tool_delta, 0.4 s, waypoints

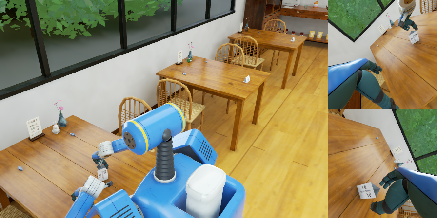R -356 1082 1238, 18 95 25, -81 0 58, 52, tips 15 13 124, 21 80 126, 4 80 125. L -355 1011 875, 0 100 0, 80 0 -59, 96, tips 15 12 123, 21 -106 124, 4 -106 125. Base. Camera 1235, 0 49 87, 100 0 0

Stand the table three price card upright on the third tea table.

R518540508500490499501t500500500i500500500m500500500 L500500500500500500500 B500500500
